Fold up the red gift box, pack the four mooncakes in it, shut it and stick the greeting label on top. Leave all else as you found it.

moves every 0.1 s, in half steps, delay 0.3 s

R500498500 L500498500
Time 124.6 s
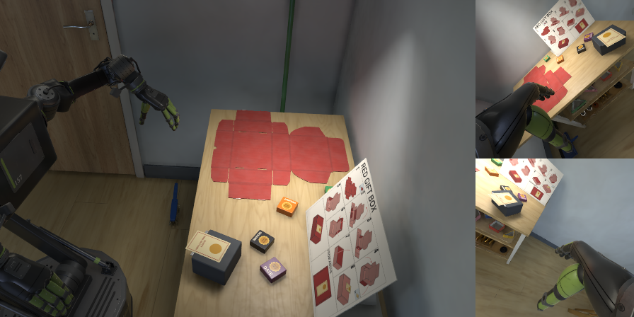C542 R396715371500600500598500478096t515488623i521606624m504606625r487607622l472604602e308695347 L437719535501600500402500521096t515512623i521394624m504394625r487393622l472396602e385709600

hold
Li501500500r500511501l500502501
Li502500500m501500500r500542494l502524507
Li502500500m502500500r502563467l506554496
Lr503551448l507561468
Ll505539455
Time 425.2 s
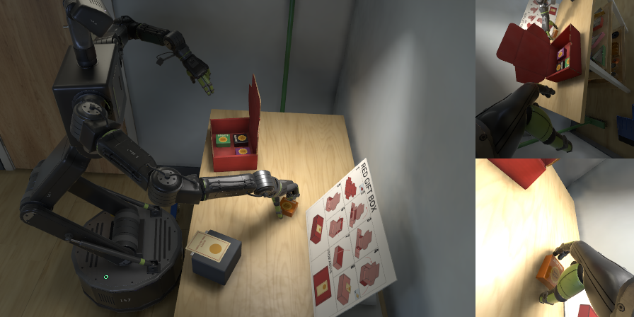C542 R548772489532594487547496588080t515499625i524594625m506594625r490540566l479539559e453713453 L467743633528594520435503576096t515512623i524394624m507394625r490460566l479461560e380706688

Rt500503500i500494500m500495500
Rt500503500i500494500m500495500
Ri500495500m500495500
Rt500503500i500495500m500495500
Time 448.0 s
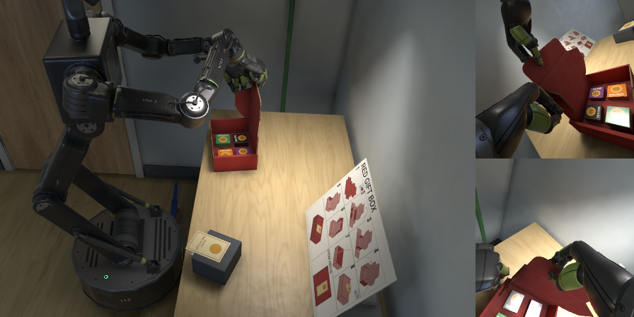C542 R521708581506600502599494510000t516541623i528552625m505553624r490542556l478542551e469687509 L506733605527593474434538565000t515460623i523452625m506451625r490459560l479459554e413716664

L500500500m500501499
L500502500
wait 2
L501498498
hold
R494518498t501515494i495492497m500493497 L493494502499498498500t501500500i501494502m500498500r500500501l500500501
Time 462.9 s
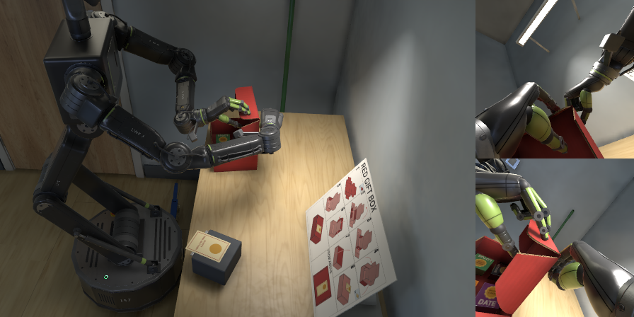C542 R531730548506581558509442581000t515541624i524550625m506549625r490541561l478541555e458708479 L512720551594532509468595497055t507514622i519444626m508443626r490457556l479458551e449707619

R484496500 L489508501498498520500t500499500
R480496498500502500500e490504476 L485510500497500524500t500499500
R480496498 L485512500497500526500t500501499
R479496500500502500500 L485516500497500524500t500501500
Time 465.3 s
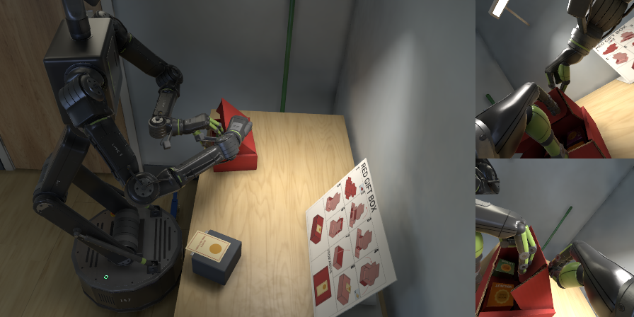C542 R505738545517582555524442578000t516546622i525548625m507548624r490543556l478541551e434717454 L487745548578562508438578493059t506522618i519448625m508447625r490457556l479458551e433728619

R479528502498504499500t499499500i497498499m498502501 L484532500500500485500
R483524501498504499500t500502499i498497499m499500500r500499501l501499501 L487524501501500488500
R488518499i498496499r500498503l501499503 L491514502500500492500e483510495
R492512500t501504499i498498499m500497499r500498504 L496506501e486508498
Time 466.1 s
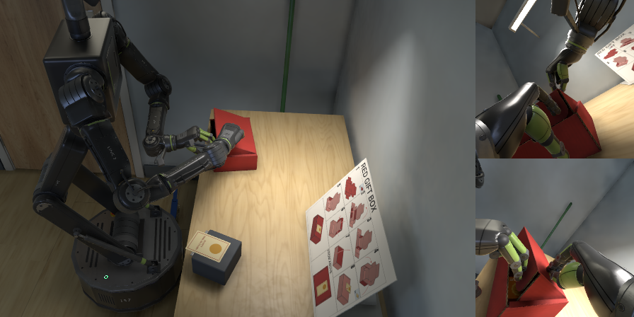C542 R500745545520581555528442576000t515545623i524550626m506549625r490541560l479540554e429720451 L483755548586550509451587494059t506522618i519448625m508447625r490457556l479458551e423735616

R495510503496500501500t501506498i498494498m500495497 L498498501
R493516502493502502500t501507497r500500499 L494498500
R491520504493502502500t501508497i498492497l500501499 L487498501
R491522504493502502500t501509497m499494497 L483494501e483510501
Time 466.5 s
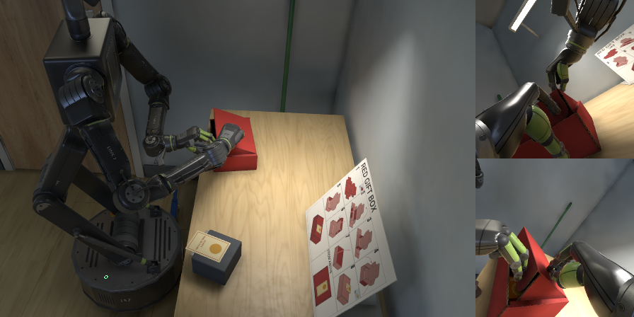C542 R500745545520582554529442576000t515546622i524551625m506550625r490541561l478539556e429720451 L483755548586550509451587494059t506522618i519448625m508447625r490457556l479458551e423736616

R491522504495502503500t501510496i497491496m499493496 L479490502e474516505
R493522504t501511495r500500499 L476486506e479512509
R493522502t501503498i499496498m500497498r500501497l501501498 L476480518t500501499e488504521
R496520501t501497500i500498499m500500501 L478470535e483504539
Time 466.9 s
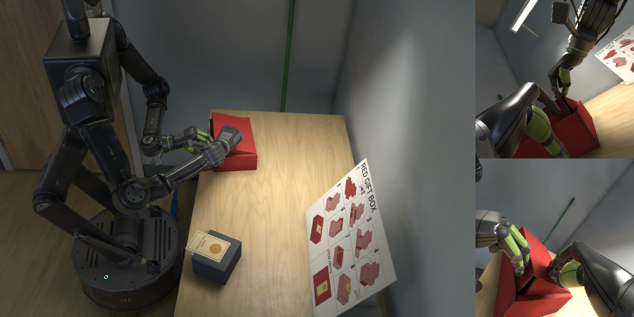C542 R498749545519584550531446578000t515547622i524550625m506549625r490541561l478540555e429719450 L479754548586550509451587494060t506522618i519448625m508446625r490457556l479458551e420738617

R498520501 L481462553e474502555
R498520501t501497500i499498500r500500501l500499501 L484458566t500499500
R498516501t501502499i499496499m499497498 L486454571t500498501
R498508501t500498500i499498499m499500499r500500501l500499500 L489456570
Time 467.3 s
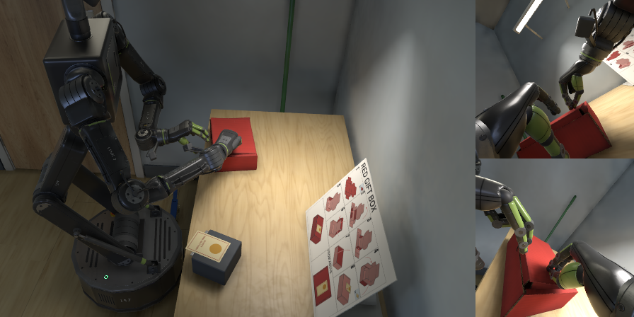C542 R498754545519584550532446578000t516546622i525551625m506550625r490542558l479541553e428721451 L475750553586550509450587494061t506523617i519447625m508445625r490457556l479458551e417739621

R498490501t500498501l501500500e507490491 L492458566
R498472501i499499500 L495460563e497472562
R500444500r500500501l500500501 L498462558t499500500e499470556
R500426500l500500501 L501464554e498470551
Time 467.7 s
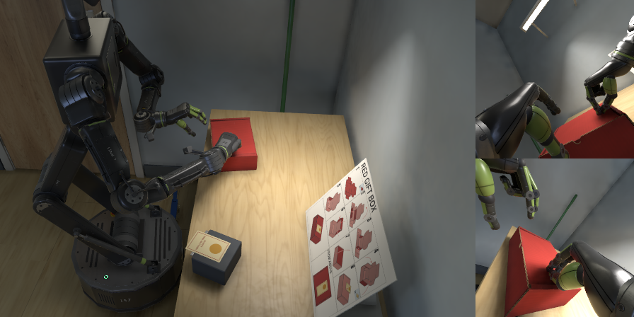C542 R498756545519584550532446578000t516544622i525551625m505549625r490542559l478540554e427722452 L472740568586550509450587495060t506521618i519447625m508445625r490457556l479458551e414736636

R499420502m501500500 L504466551t500501500
R498422501t501500500 L505470547t500501500
R498438499 L504476538
R498456501 L501482525
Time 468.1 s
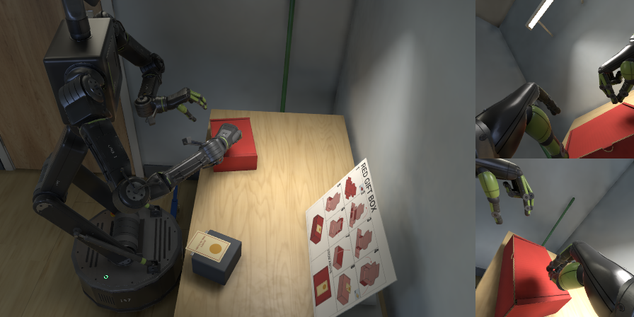C542 R498744545519585550532447578000t515543622i524551626m505550624r490542560l479540554e430716449 L473732580586550509451587494060t506521618i519447625m508445625r490457556l479458551e413729649

R499476502 L499490512t500502499
L499496504
R498498499
hold
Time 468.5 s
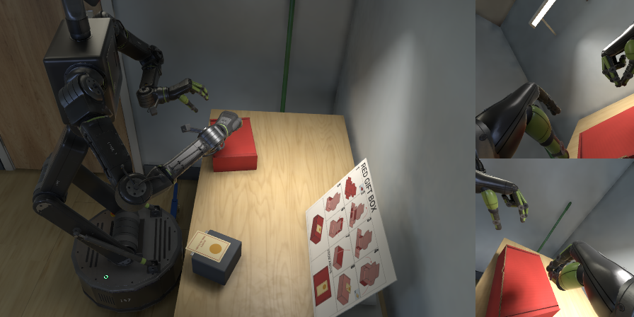C542 R498732545519585550532447578000t516543622i524551626m506550625r490542560l479540554e433710446 L474727587586550509451587494060t506522618i519447625m508445625r490457556l479458551e411724658

Rm500499500
hold
R496498501
L498500499
hold
R498498501
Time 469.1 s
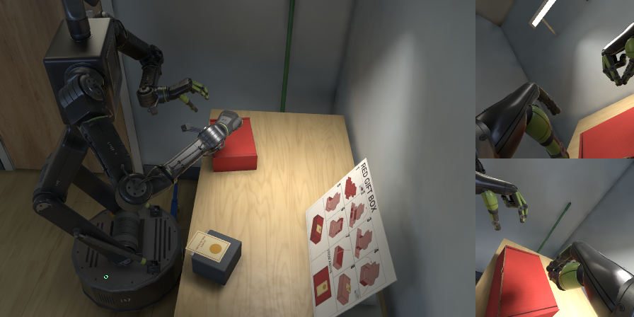C542 R498732545519585550532447578000t516543622i524551626m506549625r490542560l479540554e433710446 L474727587586550509451587494061t506523618i519447625m508445625r490457556l479458551e411724657

hold
hold
B499498498
B498490492
B495480484
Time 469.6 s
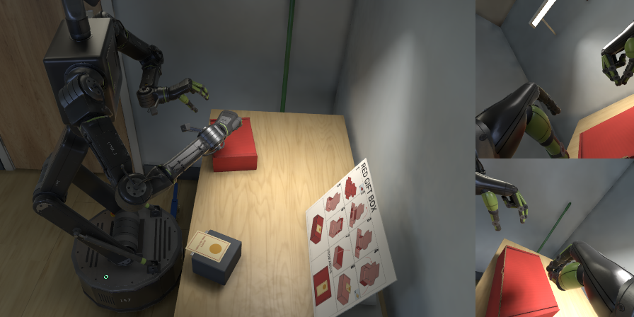C542 R497732545519585550532447578000t516543622i524551626m506549625r490542560l479540554e432710446 L474728587586550509451587494061t506523618i519447625m508445625r490457556l479458551e411724657

B492470475
Ri499498499 B489461467
B487453461
B485448456
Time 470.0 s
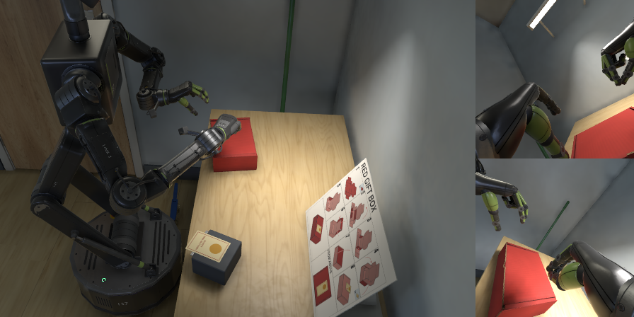C542 R496732536521585549534447578000t516543622i524551626m506549625r490542560l479540555e429710440 L474728579587550506451587496061t506523618i519447625m508445625r490457556l479458551e413724652

Ri500498499 B483444452
B483441450
B483441450
B483442451
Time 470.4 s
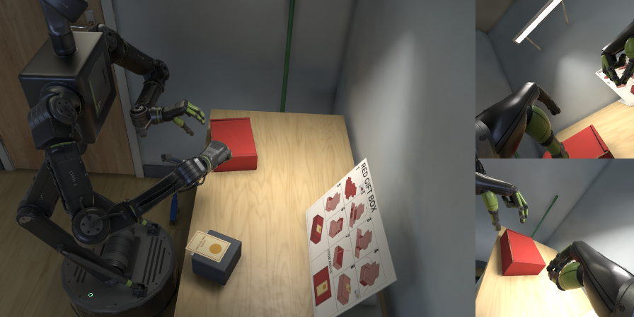C542 R487732493528585546545447571000t516543622i524551626m506549625r490542560l479540555e405710407 L471728539587550494451587503061t506523618i519447625m508445625r490457556l479458551e422724619

B484445454
B486450458
B487457463
B490465470
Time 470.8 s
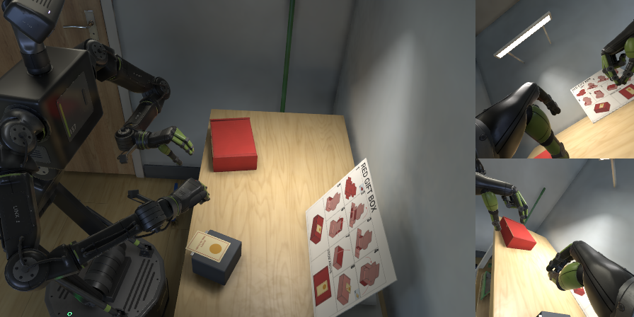C542 R471732451534584541555446564000t516543622i525551625m506549625r490542560l479540555e378710378 L462728498585550481452587511061t506523618i519447625m508445625r490457556l479458551e426724585

B493474478
B496484487
hold
hold
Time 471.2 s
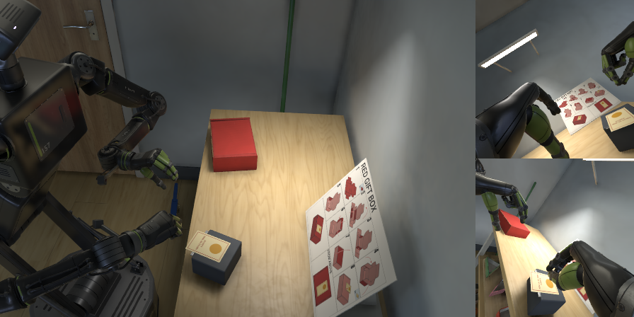C542 R459732428538584538561446559000t516543622i525551625m506549625r490542560l479540555e362710365 L454727476583549474453587515061t506523618i519447625m508445625r490457556l479458551e426724568

hold
hold
hold
hold
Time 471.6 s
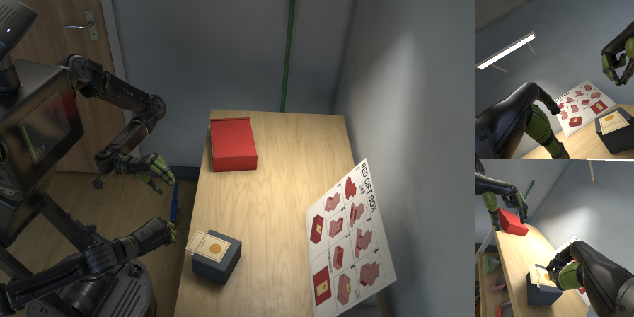C542 R457732425538585537562447558000t516543622i525551625m506549625r490542560l479540555e357710361 L453728473582550472453587515061t506523618i519447625m508445625r490457556l479458551e425724563

hold
hold
Rt501501500
hold
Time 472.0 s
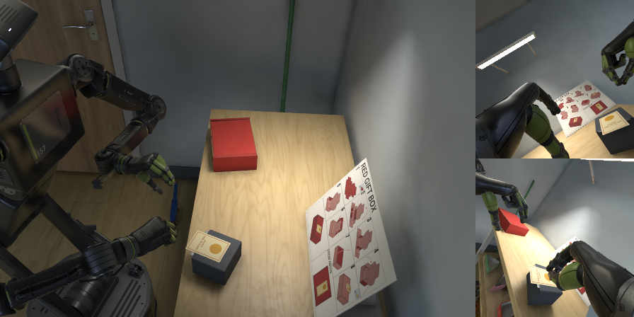C542 R457732424538584537562447558000t516543622i525551625m506549625r490542560l479540555e357710361 L453728472582549472453587515061t506523618i519447625m508445625r490457556l479458551e425724562

R495496495 L499504496t509483507i504487500m498487500r500503510l500503509
R488486468 L504526478498504493500t509478507i505485500
R482476439 L509550459496506486500t507479505
R478470415 L512568441492508483500t503485501
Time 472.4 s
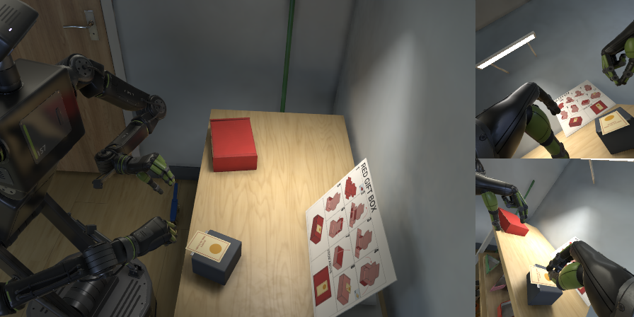C542 R457732424538585537562447558000t516543623i525551626m506549625r490542560l479540555e357710361 L453728473582550472453587515061t506522618i519447625m508445625r490457556l479458551e425724562

R476468408 L517578432491510481500t501489500m500499500e499526437
R480472424 L519582433493512481500t500489500e499524429
R485478448 L520576437493510481500t500487500e495524428
R492488475 L521566448496508486500t500486500e492520433
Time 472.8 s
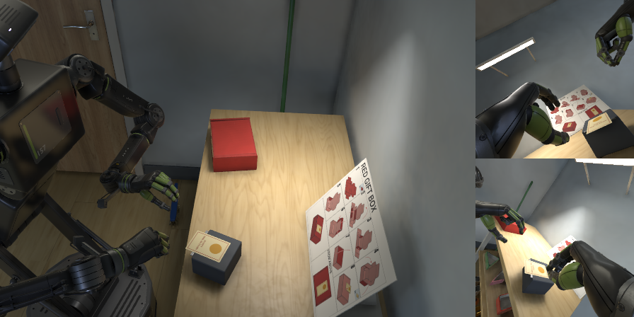C542 R452726407538584537562446558000t516543623i525551626m506549625r490542560l479540555e348705357 L457742460586538465465593513047t515495624i523432625m506433625r490460566l478461559e424730552

R497494495 L523548461496506491500t500486500e495512445
L522530479t500495499i500503499m500502499
L517514492t501488497i499507498m500507497r500499498l500499498
L509504498t500496500i500502500m500502500r500499500l501500500
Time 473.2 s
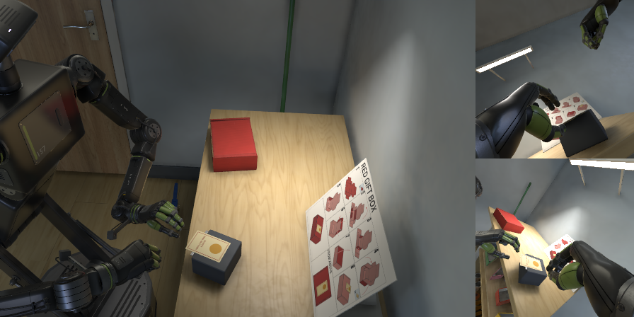C542 R450724400538584538561446558000t516543623i525551626m506549625r490542560l479540555e345703356 L461755448587527459476596511034t515481625i523432625m506432625r490460566l478461560e423734540

R498498501 Lt501490498i500503499m500503499r500500498l501500499
Lt499504501i501496501m500496502r500500501l500500501
Lt499503501i500496501m500496501l500500501
L501498502i500496501
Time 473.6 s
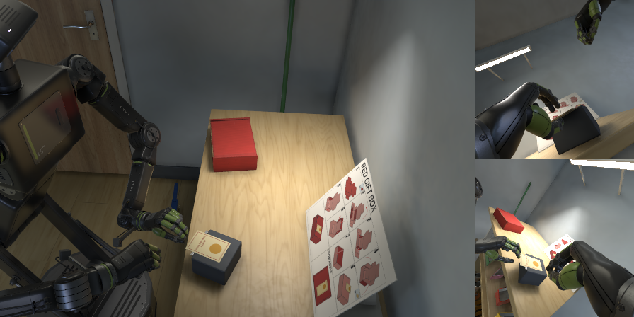C542 R450723400538584537561446558000t516543623i525551626m506549625r490542560l479540555e345703356 L464758446587526458477597511019t516471623i523437625m506436624r490459565l479461559e423734535

L509500496r500500501
L519500491
L526500489
L526498489
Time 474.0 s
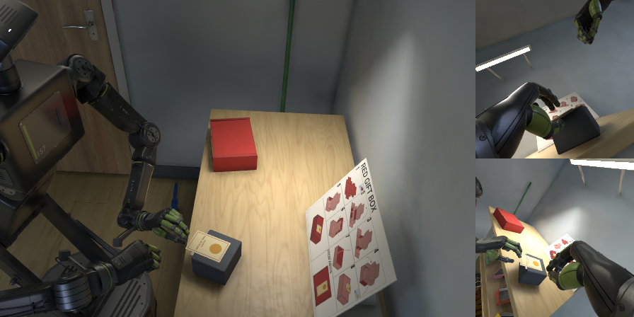C542 R450724399538584537562447558000t516543623i525551626m506549625r490542560l479540555e345703356 L465759445587526458476597511026t515474624i523433625m506433625r490459566l479461560e423734535

L519498493
L511498497
hold
hold
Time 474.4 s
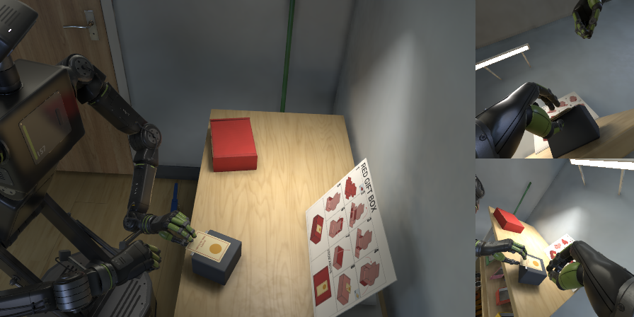C542 R450724399538584537562446558000t516543623i525551626m506549625r490542560l479540555e345703356 L471759443587526458476597511026t515474624i523433625m506432625r490460566l479461560e424733532

Lt500498500i499500500
Lt502485499i498506500m498507501
hold
Lt502487499i499506500m498508500
Li500506500m500509498
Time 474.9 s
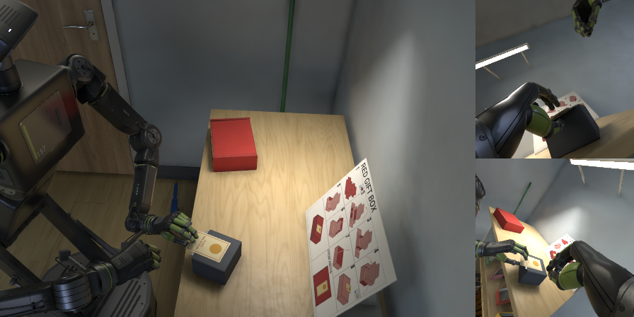C542 R450724399538584537562446558000t516543623i525551626m506549625r490542560l479540555e345703356 L471759442587526458476597511025t515473624i523433625m506433625r490460566l479461560e424733532

L499498502i500506500m500509498
Li499507499m500506498
Lt499498499i499506498m500507497
Lt499496499m501508496
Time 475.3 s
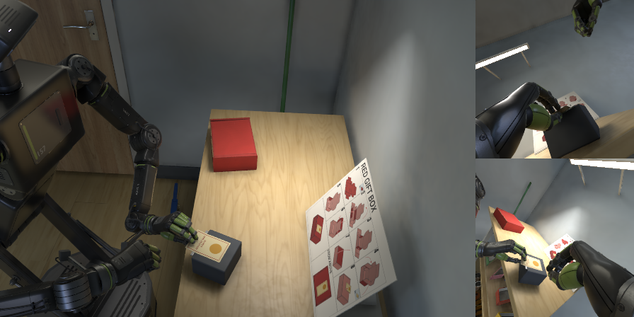C542 R450724399538584537562446558000t516543623i525551626m506549625r490542560l479540555e345703356 L471759443587526458476597511000t517458624i522442625m504444625r490460566l479461560e424733532

Lt499494498i500505499m501509495
Lt499491497i500505499m501509494
Lt499488496i500506499m500509494
Lt500485494
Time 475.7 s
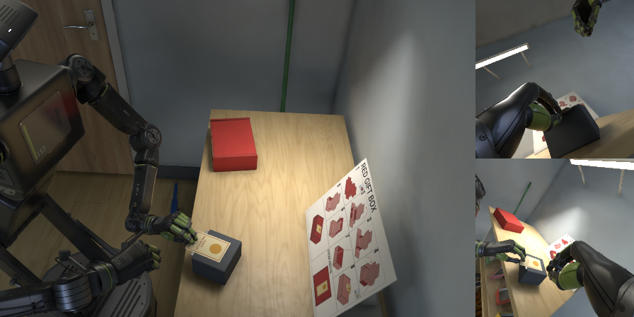C542 R450724399538584537562446558000t516543623i525551626m506549625r490542560l479540555e345703356 L471759442587526458476597511000t516460624i521447624m504447624r490460566l479461560e424733532

Rt500500499
Rt500500499i499498500 L496494505
Rt500501500 L492490506t499496499i499498500m501499501
Rt500500501 L487486509t499494498i499495501m501499502
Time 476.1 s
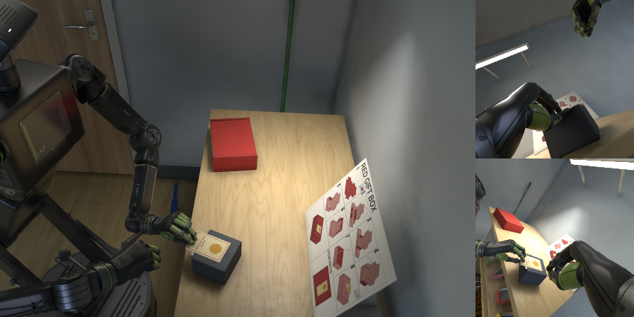C542 R450724399538584537562446558000t516543623i525551626m506549625r490542560l479540555e345703356 L471759442587526458477597511000t516460624i521448625m504448623r490460566l479461560e424733532

Rt500501500 L485482510t499492497i499494501m502497503
L487476509t500491496i500495500
L488472507i500499499m501500500
R499498502 L488466507t500496498i501504498m499503497
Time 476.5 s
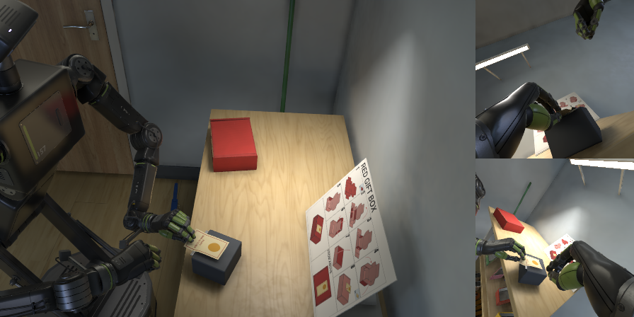C542 R450724399538584537562446558000t516542623i524551626m506549625r490542560l479540555e345703356 L470757443587526458476597511000t515457623i520444626m504447624r490460566l479461560e425733533

L490460507
L492452508e515486514
L494444507e519482514
L499434502e520482512
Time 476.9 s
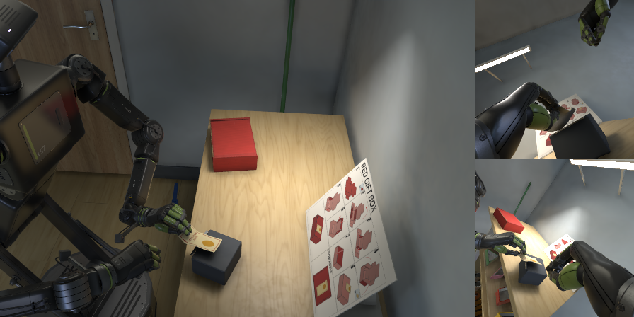C542 R450724399538584537562446558000t516543622i524551626m506549625r490542560l479540555e345703356 L467750444587526458476596511000t515453621i521441625m505445625r490460566l479461560e425732537

L502428501e520482512
L502438501e516484509
Ri499498499 L501458502e512488503
L501478502
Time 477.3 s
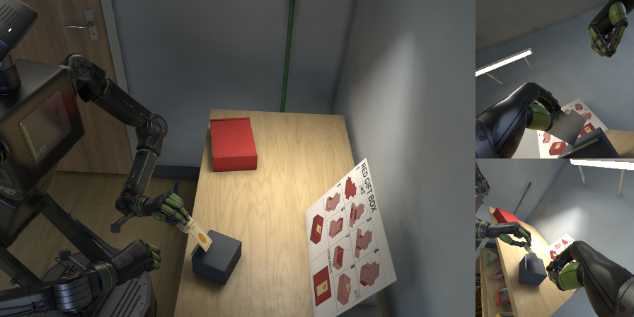C542 R450724399538584537562446558000t516543622i524551626m506549625r490542560l479540555e345703356 L466738445587526458476596511000t515454621i522442625m504446624r490460566l479461560e429729540

hold
hold
B500501501
B500505508
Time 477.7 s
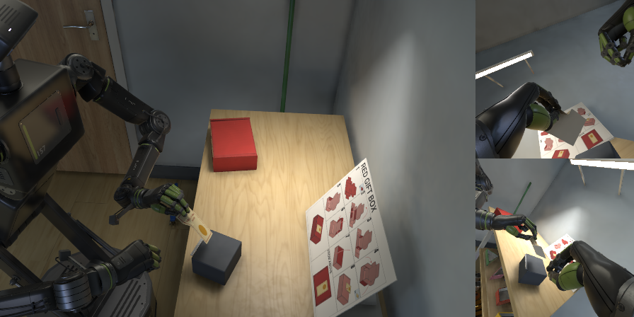C542 R450724399538584537562446558000t516543622i524551626m506549625r490542560l479540555e345703356 L467730445587526458476596511000t515454621i522442625m504446624r490460566l479461560e432726541

L499498504 B500513520
B500523535
B499533548
B498540558
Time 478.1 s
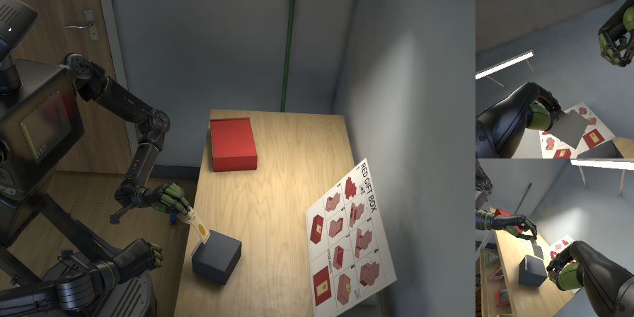C542 R452724402538584538561446559000t516543622i524551626m506549625r490542560l479540555e347703356 L468730447588526460476597511000t515454621i522442625m504446624r490460566l479461560e431726543

B498545565
B498548570
B498548572
B497547570
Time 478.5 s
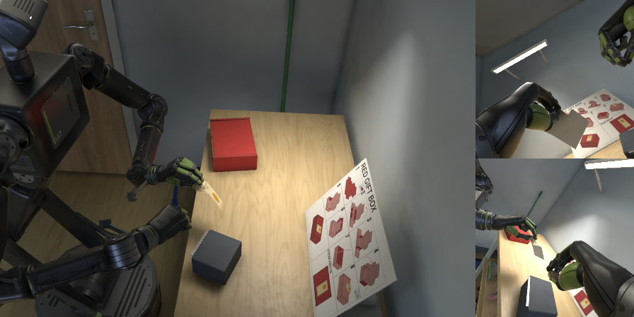C542 R470724440530585544549447569000t516543622i524551626m506549625r490542560l479540555e375703376 L477730487594526476475597506000t515454621i522442625m504446624r490460566l479461560e423726575

B497544565
B498538557
B499531547
B500523534
